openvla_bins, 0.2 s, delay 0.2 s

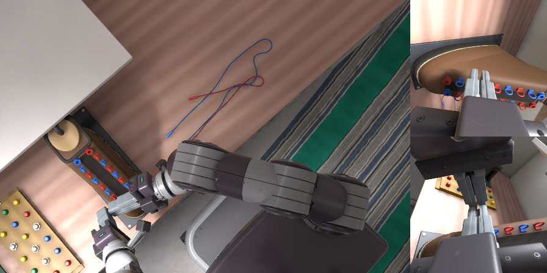R -218 174 1253, -88 42 24, -47 -61 -64, 6. L -245 191 1256, -37 -52 77, -47 -61 -64, 6. Base. Camera 2266, 0 -12 -99

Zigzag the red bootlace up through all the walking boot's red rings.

128 128 128 128 128 128 0 128 128 128 127 128 128 42 128 128 128
